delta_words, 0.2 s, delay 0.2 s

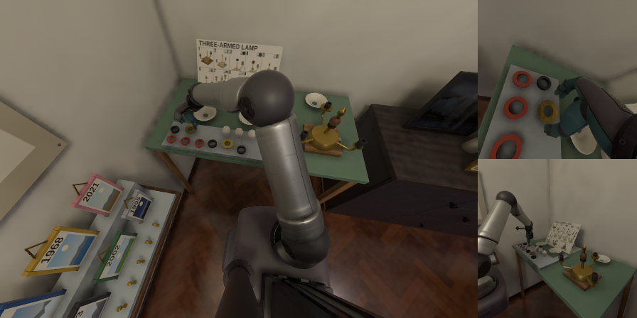R -241 579 528, 0 100 0, -84 0 54, 66, tips 15 6 124, 24 87 125, 6 87 125, -10 40 66, -22 39 59. Base. Camera 1426, 0 87 50, 100 0 0

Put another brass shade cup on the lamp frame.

R right 2 down 28 close 1t500502500i500498500m500498500r500500500l500500499 B500500500
